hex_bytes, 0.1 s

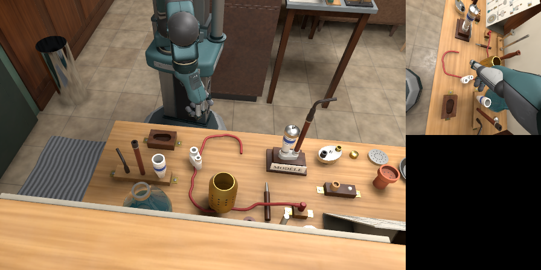R -52 607 628, -41 86 30, 59 50 -64, 0, tips 64 96 80, 23 68 99, 5 71 104. Base. Camera 832, 0 77 64, 100 -1 0

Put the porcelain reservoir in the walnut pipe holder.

7FC8888628257606F9FFF800800800800800800800800800800800800
